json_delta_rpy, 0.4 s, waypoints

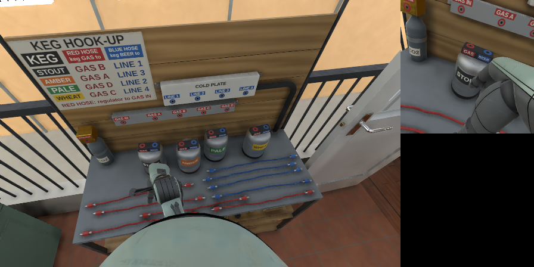R 470 172 182, 0 34 -94, 100 0 0, 80, tips 20 -13 147, 20 120 150, 8 52 90, -13 49 82. Base. Camera 106 -6 953, 63 -5 -78, -9 -100 0

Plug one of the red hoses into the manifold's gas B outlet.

{"arm": {"position": {"x": -17.7, "y": 41.1, "z": 10.3}, "rotation": {"roll": 2.4, "pitch": 0.2, "yaw": 2.8}, "grip": 0.57, "thumb": {"thumb_x": 0.1, "thumb_y": 11.6, "thumb_z": 1.3}, "index": {"index_x": -0.7, "index_y": -10.1, "index_z": 0.3}, "middle": {"middle_x": -0.3, "middle_y": 0.1, "middle_z": -1.0}, "ring": {"ring_x": -0.3, "ring_y": -0.4, "ring_z": -2.5}}}
